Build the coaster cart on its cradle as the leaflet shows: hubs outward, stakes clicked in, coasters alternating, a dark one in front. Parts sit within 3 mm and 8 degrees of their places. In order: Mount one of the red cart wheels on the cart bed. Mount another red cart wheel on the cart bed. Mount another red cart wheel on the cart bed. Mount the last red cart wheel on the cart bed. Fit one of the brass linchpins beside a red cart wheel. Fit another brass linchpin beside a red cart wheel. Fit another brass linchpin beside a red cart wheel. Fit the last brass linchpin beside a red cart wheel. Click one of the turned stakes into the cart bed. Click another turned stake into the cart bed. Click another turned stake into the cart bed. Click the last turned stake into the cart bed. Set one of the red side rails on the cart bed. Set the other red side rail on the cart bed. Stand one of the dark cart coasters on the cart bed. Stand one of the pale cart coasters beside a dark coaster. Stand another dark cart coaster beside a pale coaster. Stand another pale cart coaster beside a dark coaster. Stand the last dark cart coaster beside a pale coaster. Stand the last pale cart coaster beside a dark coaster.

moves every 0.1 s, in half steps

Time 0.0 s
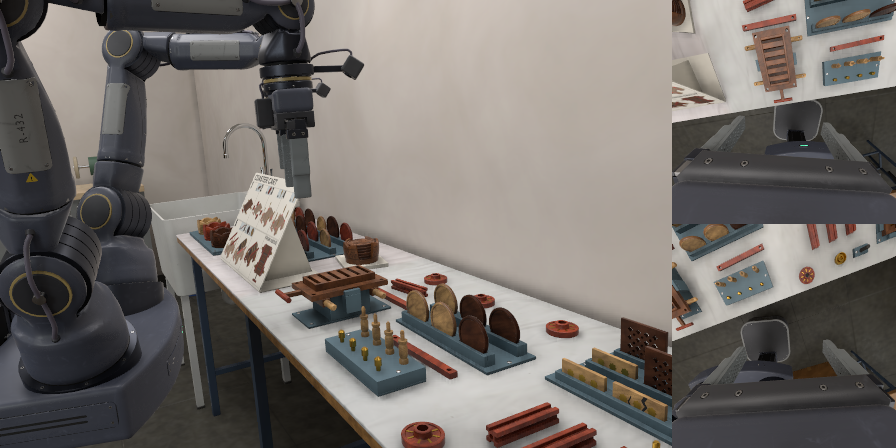C511 R487527433500600500518500402110e419464396 L476529529500600500518500402110e400464546

R498498500 L498498500
R498492500 L498494500
R498480500e500482500 L498480500e500482500
R498462500e500464500 L498462500e500464500
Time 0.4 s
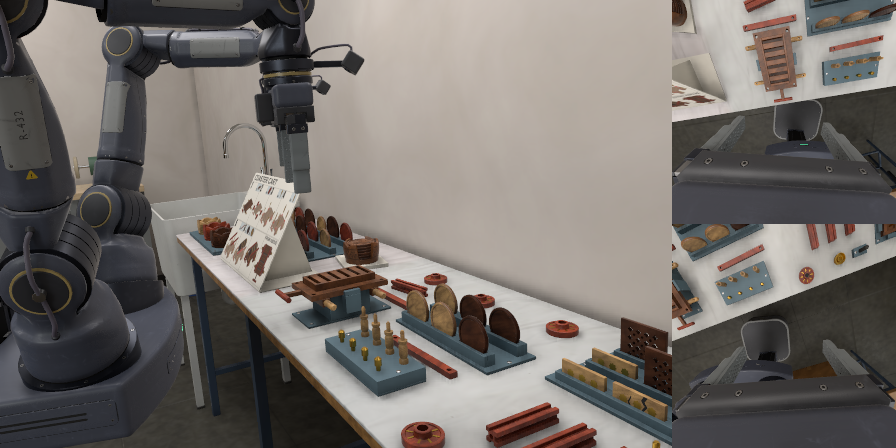C511 R488524433500600500518500402110e419464396 L476526529500600500518500402110e400463546

R498452500e500452500 L498452500e500452500
R496456500e500456500 L498456500e500456500
R498466500e502462500 L498466500e502462500
R498484500e502478500 Le502478500
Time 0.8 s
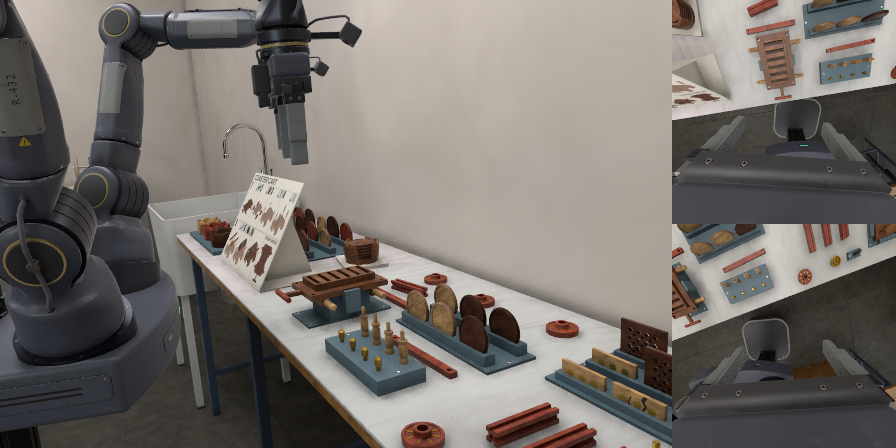C511 R487516433500600500518500402110e419454396 L476519529500600500518500402110e400454546

R498496500 L498496500
hold
hold
hold
B501500501
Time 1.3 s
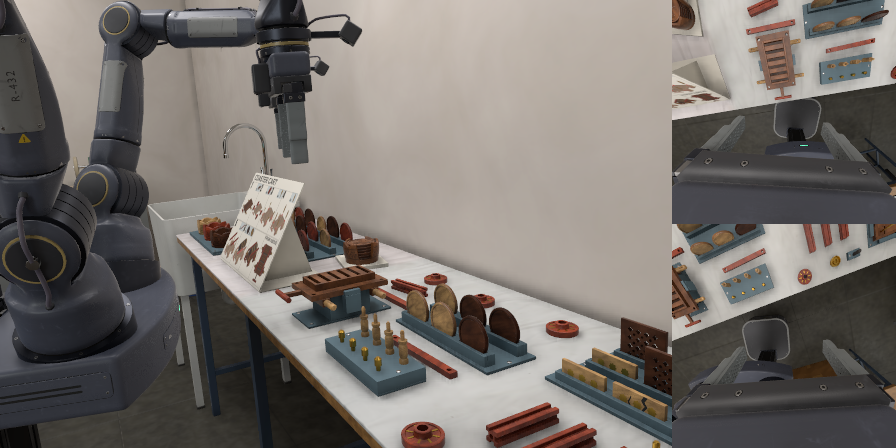C511 R487516433500600500518500402110e419454396 L476519529500600500518500402110e400453546

B506504510
B516511527
B527519545
B535525558
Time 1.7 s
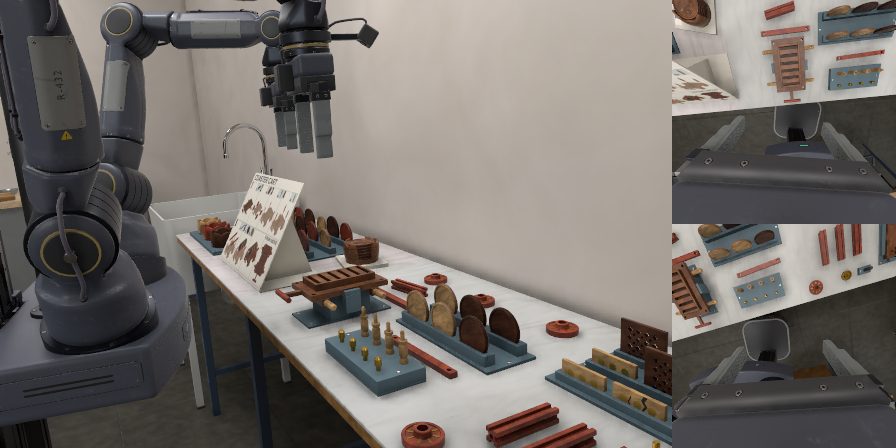C511 R496516449500600500526500403110e429454403 L476518543500600500526500403110e400453552

B537527563
B536526562
B530522552
B521515536
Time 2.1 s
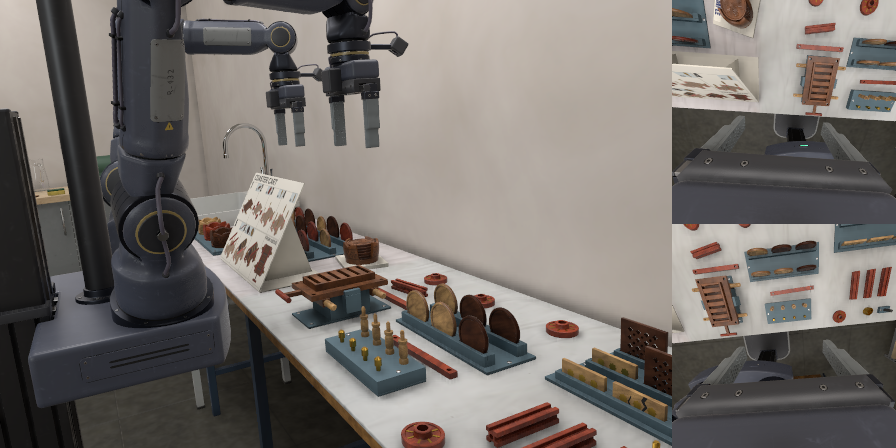C511 R509516478500600500540500408110e451454425 L476519569500600500540500408110e397453567

hold
hold
hold
hold
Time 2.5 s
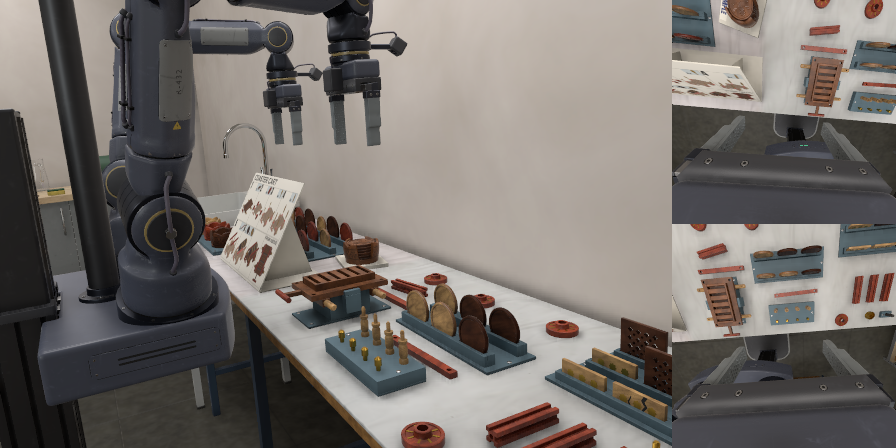C511 R510516482500600500543500410110e453454429 L474518572500600500543500410110e396453569

hold
hold
hold
hold
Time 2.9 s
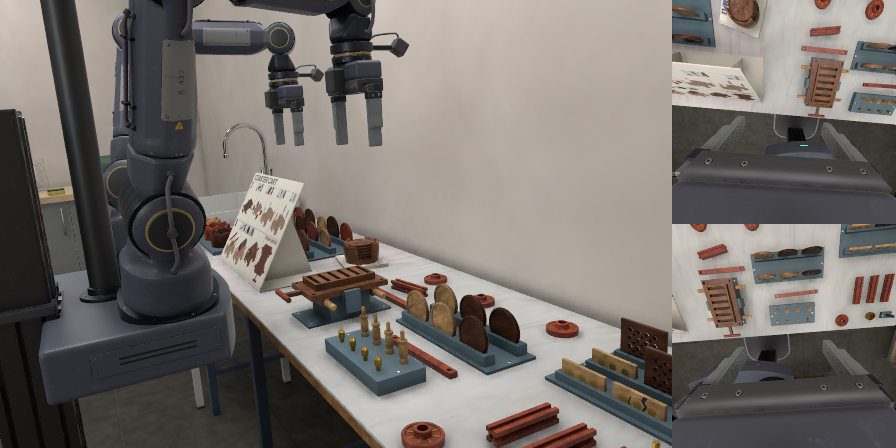C511 R511516483500600500543500410110e454454429 L474519573500600500543500410110e396453569

hold
hold
R516520515501500498466 L506510485503500493460
R535542532501500496500 L516522468508500486460
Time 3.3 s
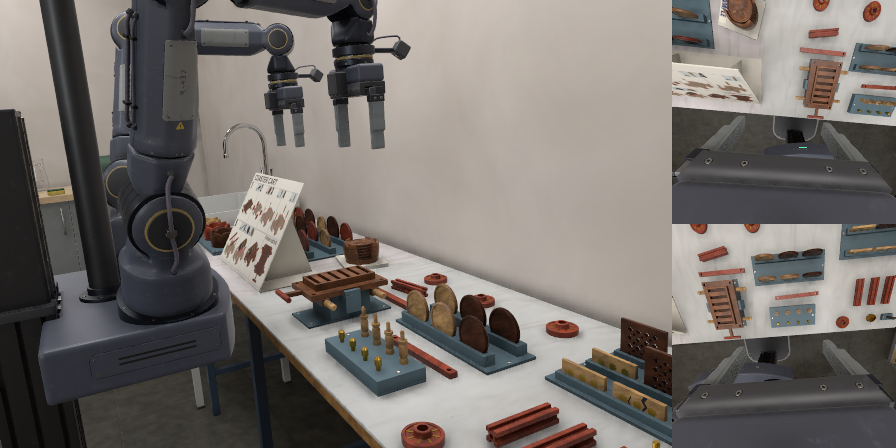C511 R513519485501600500543500410110e455454429 L475520571503600501543500410110e396453569

R551562545502500494500 L527532452510500478460
R557570552505500493500 L532536444512500475500
R560574555505500493500 L532540439513500471500
R560572555503500493500 L530538439513502471500
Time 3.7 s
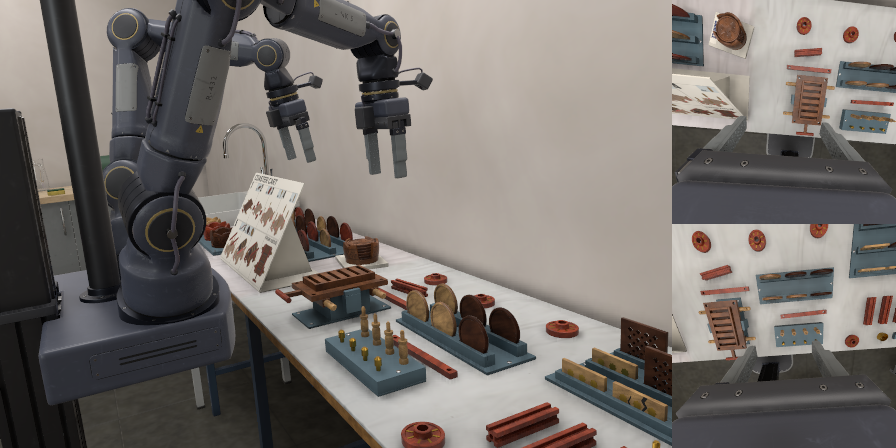C511 R525533496504600502543500410076e468457437 L482528560521597510543501410099e395452567

R563574554503500493500 L531540441513502471460
R561572553503500493500 L533538442512500473460
R562574556505500493500 L532540437513500471460
R562572556505500491500 L532538439511500470468
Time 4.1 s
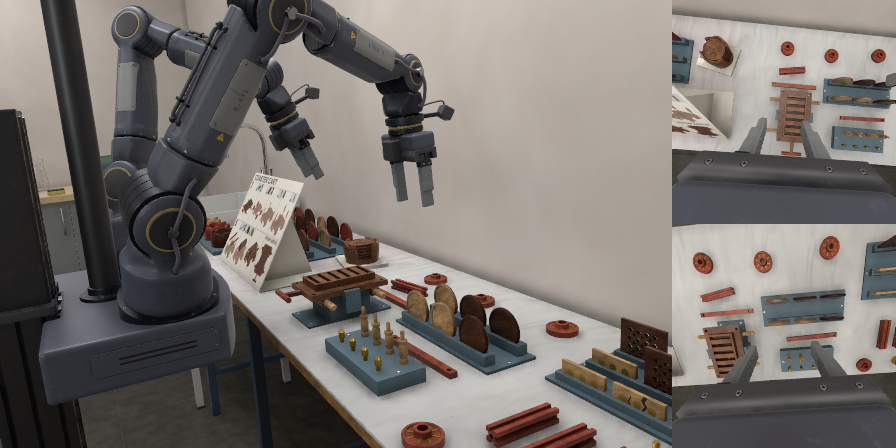C511 R538548507508600504543500410076e482463448 L489536547539590519542501409041e399451564

R562574556504500491500 L530538439511500470500
R562574556504500491500 L532538439512500473500
R561572553505502493500 L531536441512500473500
R563572554505502493500 L528536442512500473500
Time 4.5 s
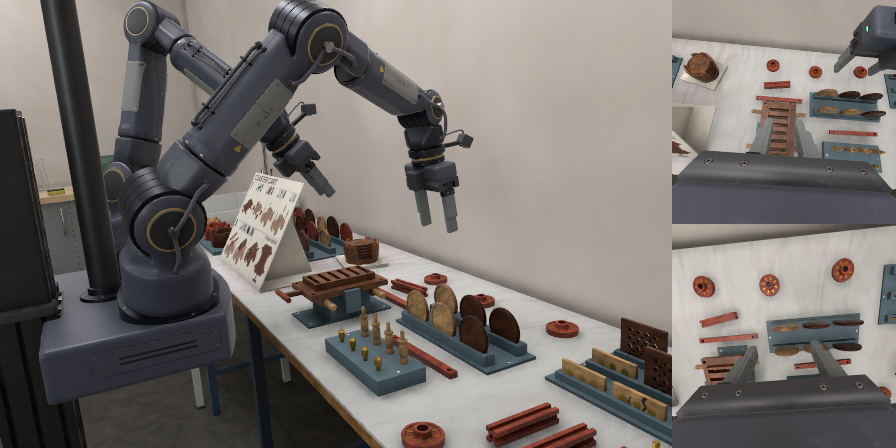C511 R551564518513599506542500409076e494473459 L496544535556579526542500409031e409451555

R562574556503500493500 L524528449509500476500
R562572558504500491500 L517520461507500481500
R562574556504500491500 L510510480504500489500
R559576552503500493500
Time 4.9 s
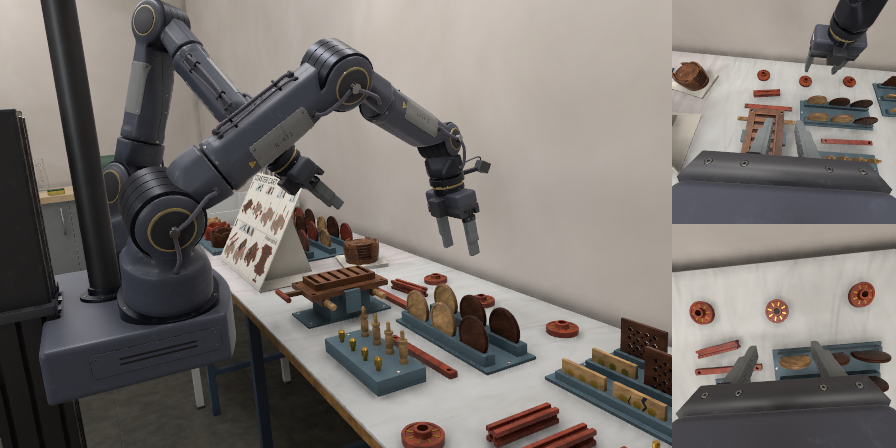C511 R564579529518598508542500409076e503487471 L499548528564571530542500409031e416452545

R554584548503500493500
R545584539505500493500
R531580525
R519568512501500496500
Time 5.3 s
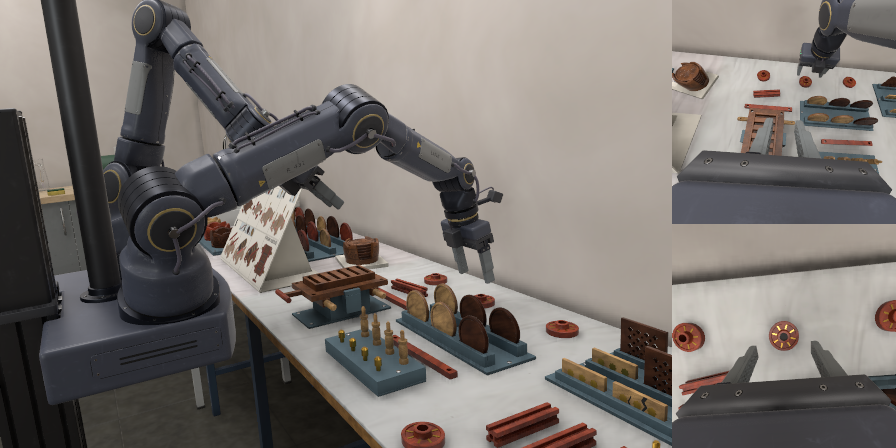C511 R572597536521597510542500409076e509505480 L499548529564571530542500409031e416452545

R507538505
hold
hold
hold
R500498500
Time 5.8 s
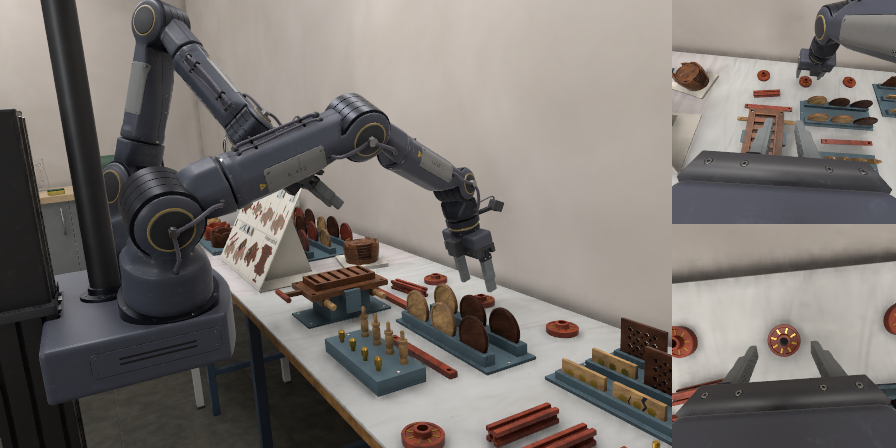C511 R573600537522597510542500409076e509508482 L499548529564571530542500409031e416452545

hold
L496498500
hold
hold
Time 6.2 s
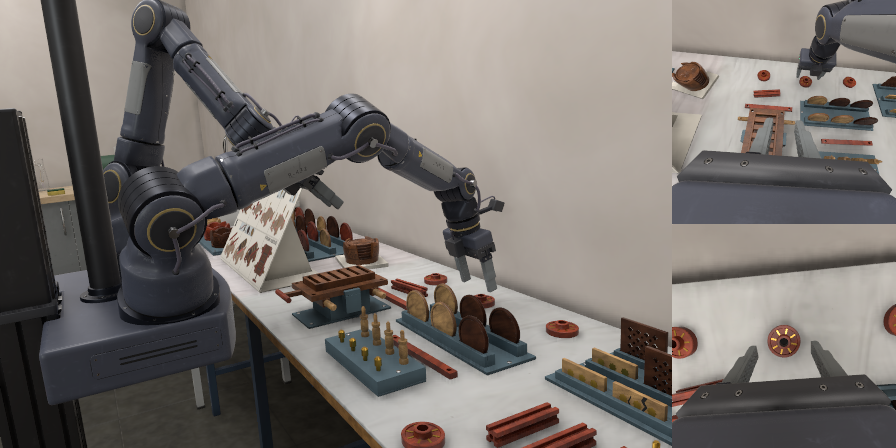C511 R573600537522597510542500409076e509509482 L499548529564571530542500409031e416452545

hold
R503526503
R507550505
R507556505
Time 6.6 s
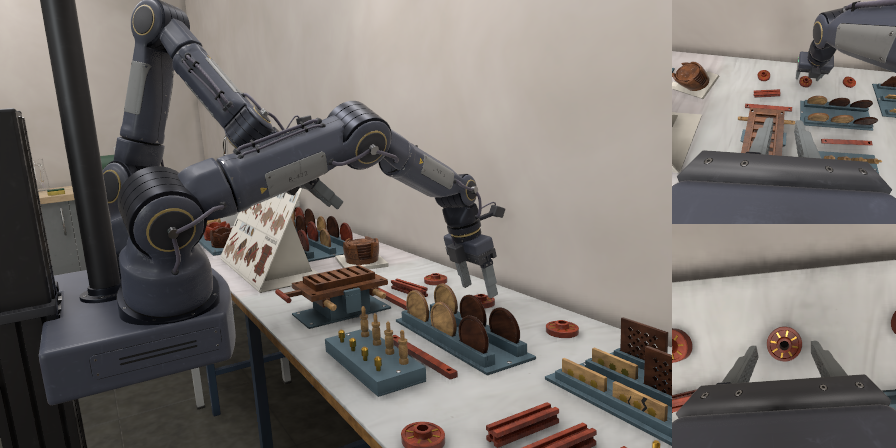C511 R574603537522597510542500409076e510513483 L499548529564571530542500409031e416452545

R507534503
R502516501
hold
hold
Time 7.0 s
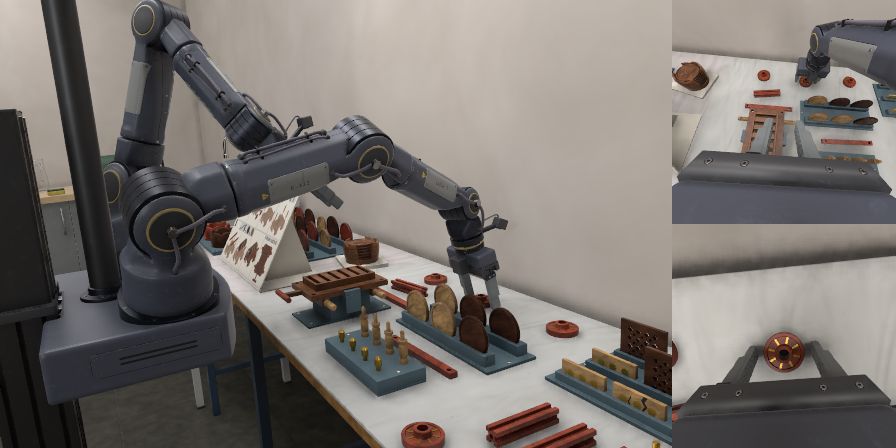C511 R575610538522597510542500409076e511518484 L499548529564571530542500409031e416452545

hold
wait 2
R496496500e505506493
Re503504493
hold
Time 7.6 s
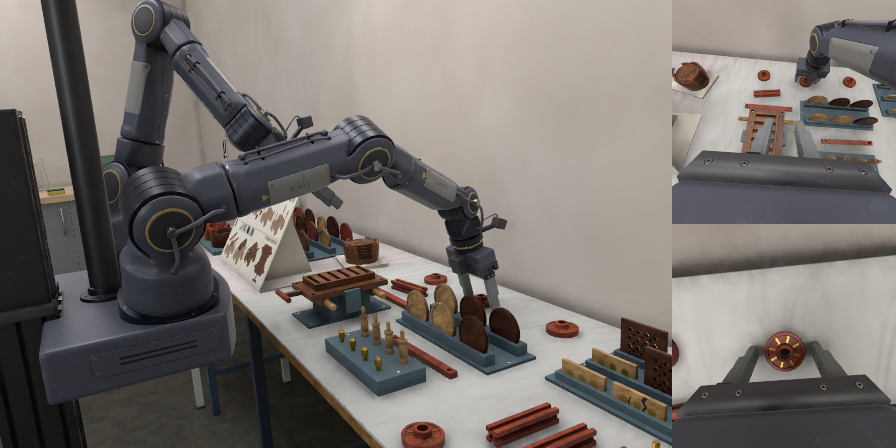C511 R575610538522597510542500409076e511518483 L499548529564571530542500409031e416452545

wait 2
R498498499500500500460
R498498499500500500460
R498498499500500500460
R498498499500500500460
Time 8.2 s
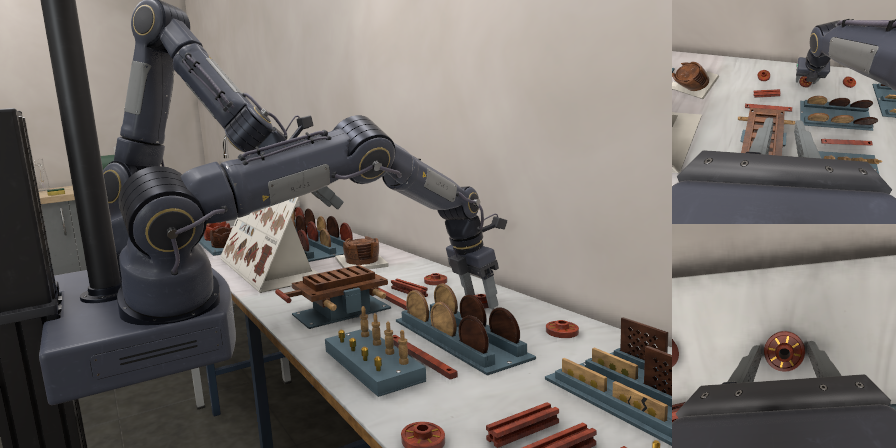C511 R575610538522597510542500409059e511518483 L499548529564571530542500409031e416452545

R498498499500500500460
R498498499500500500490
R498498499500500500490
R497498501500500500490
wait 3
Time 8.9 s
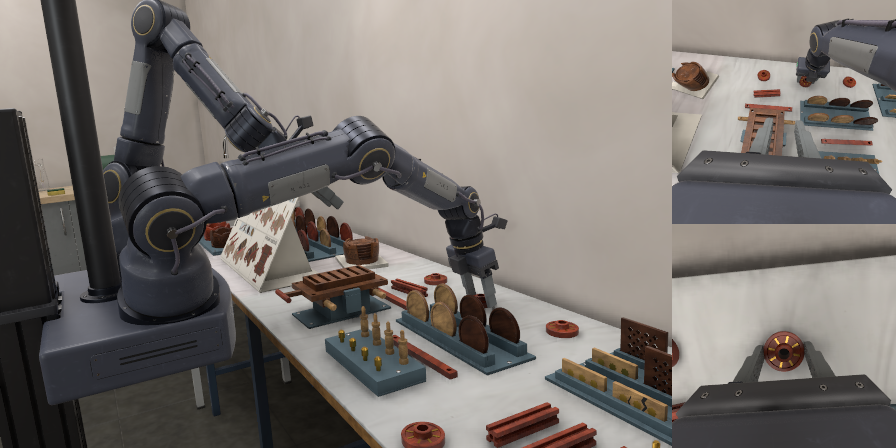C511 R575610538521597510542500409057e511518484 L499548529564571530542500409031e416452545

hold
hold
R498472499
R494446498499500502500
R474422496496500509500
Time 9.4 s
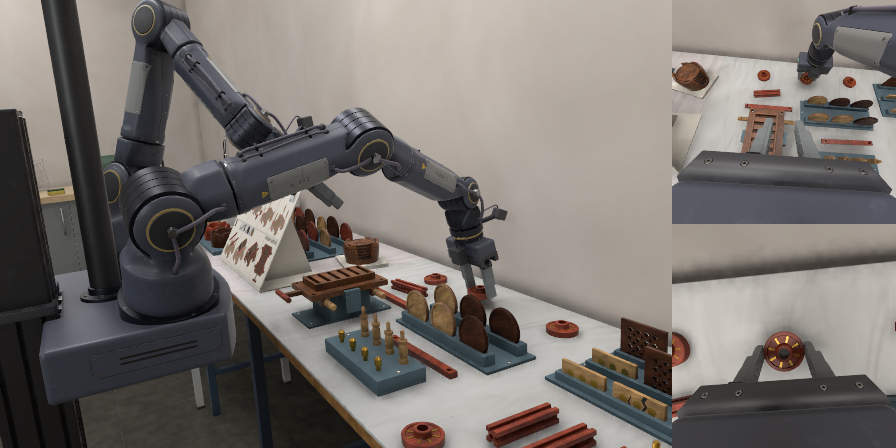C511 R575605538521597510542500409057e511514483 L499548529564571530542500409031e416452545

R445418494490500520500
R421422494488500527500
R407428492487500529500
R401434490487500529500
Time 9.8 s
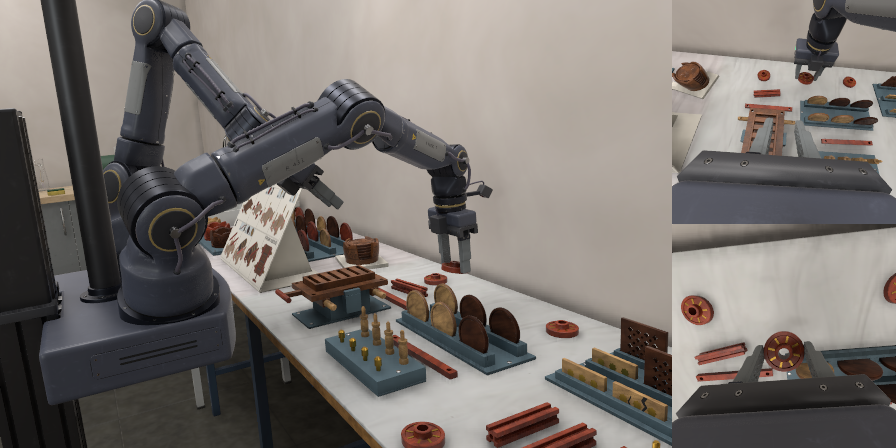C511 R559588536503600502542500409057e507503481 L499548529564571530542500409031e416452545

R401434490485500529500
R398434492485500529500
R398434492487500529500
R398432492487500529500
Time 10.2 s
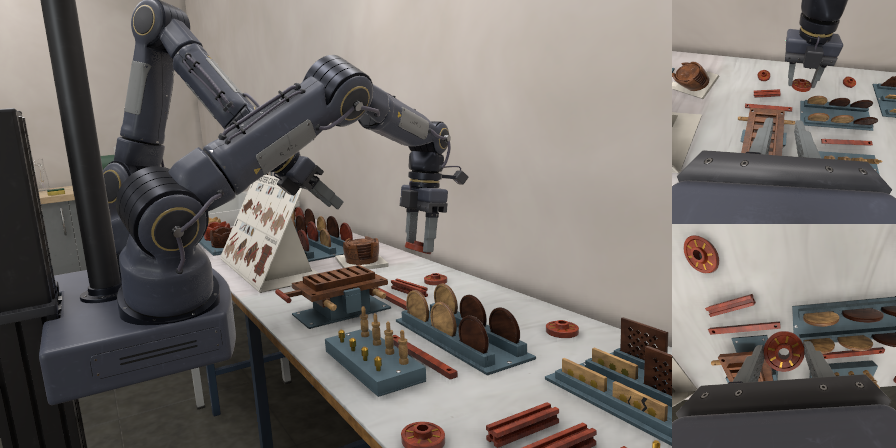C511 R539575535484598493542500409057e503493480 L499548529564571530542500409031e416452545

R398430492487500529500
R398432492487500529500
R399434490487500529500
R397438489487500529500
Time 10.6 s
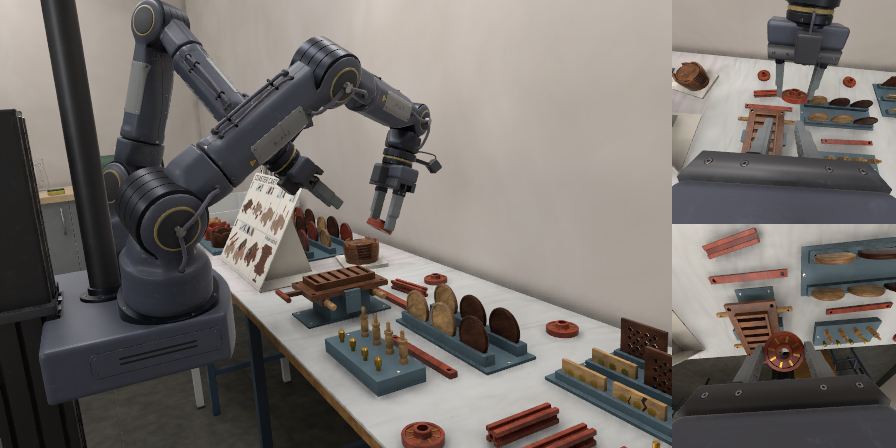C511 R519561533465592484542500409057e499486479 L499548529564571530542500409031e416452545

R397448489488500527500e488480491
R413478486490500520500e495488490
R435504486493500512500
R461512490495500507500
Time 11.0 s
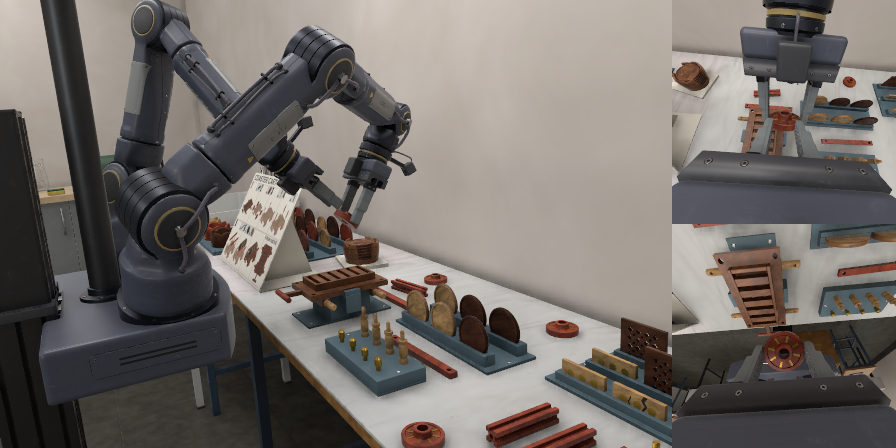C511 R504557531455587479542500409057e497482477 L499548529564571530542500409031e416452545

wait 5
R498500499
hold
hold
hold
L509510505499500502500
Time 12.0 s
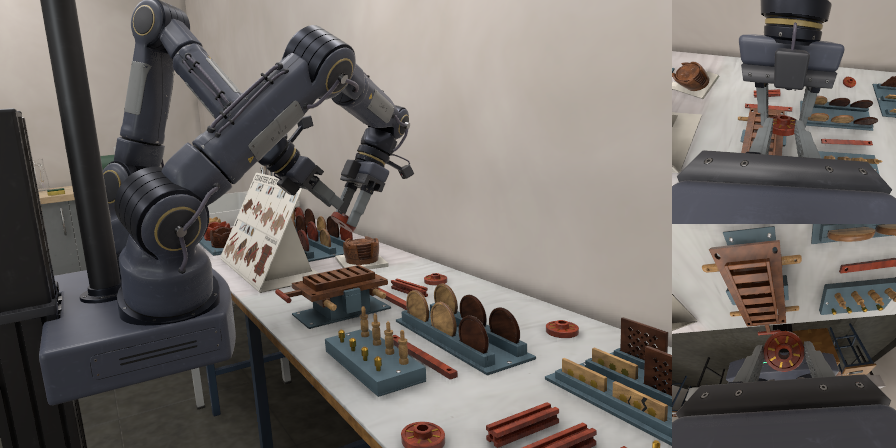C511 R502558530454586478542500409057e497482477 L499548529564571530542500409031e416452545

L518522509
L525530512
L524528511
L519524512
